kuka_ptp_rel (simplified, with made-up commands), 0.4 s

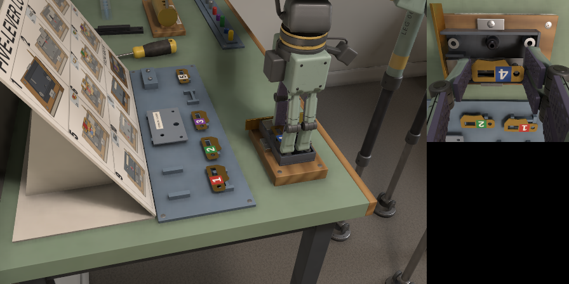R joints 40 105 -81 96 106 -97 76, 728 88 61, -1 0 -100, 31 95 0, 55. Torso joints 587. Camera 1123 472 467, -43 -65 -63, -85 53 3

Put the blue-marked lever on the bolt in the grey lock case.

PTP_REL {A1 -0.02, A2 -0.19, A3 -0.16, A4 0.14, A5 -0.19, A6 0.17, A7 0.08}
GRIP(45.7)
